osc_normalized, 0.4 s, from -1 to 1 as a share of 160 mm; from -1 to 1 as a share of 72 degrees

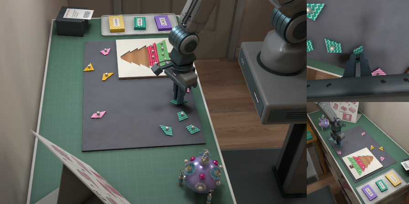R 425 122 38, 0 0 -100, 49 -87 0, 9. Camera 600 1119 924, -7 -74 -67, -100 7 3

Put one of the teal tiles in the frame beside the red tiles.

[0.080, -0.167, 0.159, 0.000, -0.001, -0.098, 0.89]
